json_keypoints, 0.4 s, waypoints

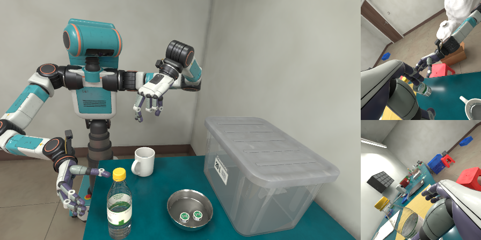R 723 83 139, 41 90 -11, 91 -42 -3, 93, tips 15 -9 122, 21 104 119, 4 105 123, -13 106 119, -28 101 99. L 576 234 295, 0 0 -100, -55 83 0, 60, tips 15 -10 122, 24 -85 123, 7 -85 123, -8 -32 78, -18 -33 70. Camera 1163 166 541, -88 27 -40, 24 96 11
{"right": {"points": [672.9, -25.0, 151.7, 671.3, 107.2, 140.6, 773.9, 59.7, 136.7], "thumb": [14.7, -9.3, 121.7], "index": [21.3, 103.9, 118.8], "middle": [3.8, 105.2, 123.0], "ring": [-12.5, 105.6, 119.4], "little": [-27.9, 101.3, 98.5]}, "left": {"points": [575.2, 234.3, 415.3, 553.5, 267.7, 295.2, 597.7, 201.2, 295.3], "thumb": [15.3, -10.1, 121.7], "index": [23.9, -84.7, 122.9], "middle": [6.5, -85.1, 123.1], "ring": [-8.4, -31.6, 78.5], "little": [-18.3, -32.5, 70.3]}}

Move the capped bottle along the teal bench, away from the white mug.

{"done": true}
